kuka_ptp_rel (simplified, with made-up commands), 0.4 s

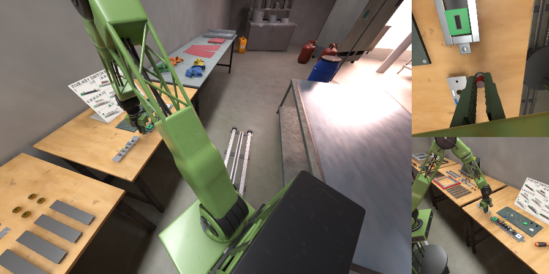R joints -2 33 121 1 25 53, 715 23 50, 0 1 -100, -79 -62 0, 14. Torso joints 556. Base. Camera -1 141 676, 50 -46 -74, -68 -74 0

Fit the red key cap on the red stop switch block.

PTP_REL {A1 5.78, A2 2.25, A3 -7.81, A4 0.17, A5 5.58, A6 -1.17}
GRIP(8.8)
